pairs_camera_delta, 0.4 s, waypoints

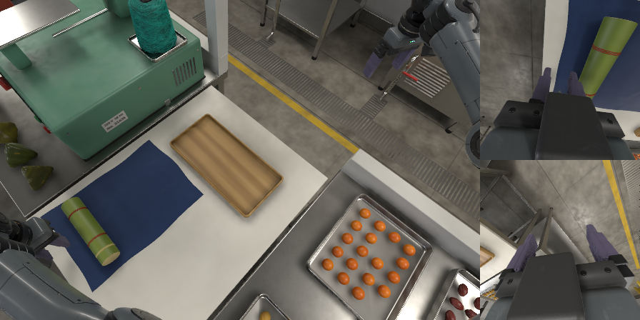R 419 -271 735, -4 44 90, 93 -30 19, 94. L -446 213 603, -4 44 90, 70 -63 34, 34. Base. Camera 714, 4 -44 -90

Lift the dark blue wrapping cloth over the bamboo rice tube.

R: position x=+0 y=+0 z=+0 | L: position x=-1 y=+24 z=+44 | base forward=+0 left=+0 turn_left=+0.0
